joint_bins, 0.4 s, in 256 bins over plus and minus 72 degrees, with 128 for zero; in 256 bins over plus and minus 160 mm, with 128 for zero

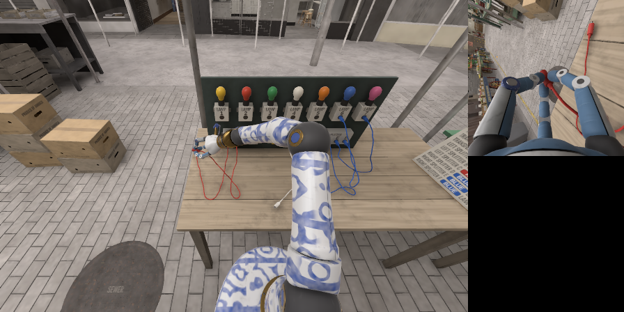R joints 10 52 36 87 51 27 74, 641 327 181, 26 79 -55, -19 -52 -83, 11, tips 0 -11 146, 13 4 145, -15 4 146. Torso joints 569. Base. Head 0 46. Camera 21 151 775, 70 0 -72, 0 -100 0

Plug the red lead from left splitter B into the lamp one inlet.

127 120 138 133 137 74 156 0 128 128 128 128 128 128 128 128 128 128 128 128 128 128 128
